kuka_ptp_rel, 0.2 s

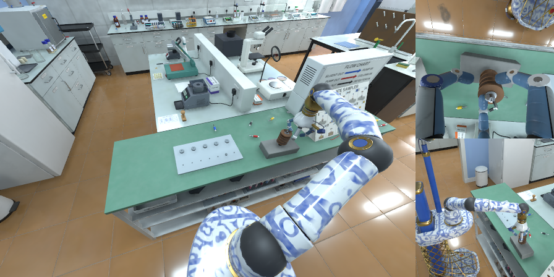R joints 68 59 64 65 -52 82 -90, 513 -364 157, 0 -1 -100, 22 97 -1, 44, tips 0 -29 133, 25 14 133, -30 13 134. Torso joints 508. Base. Camera 19 143 731, 67 -7 -74, -10 -99 0

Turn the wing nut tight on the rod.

PTP_REL {A1 0.85, A2 -1.09, A3 1.51, A4 0.69, A5 0.01, A6 1.06, A7 -6.47}
GRIP(40.4)
SET_middle({middle_x 1.7, middle_y -0.6, middle_z -0.4})
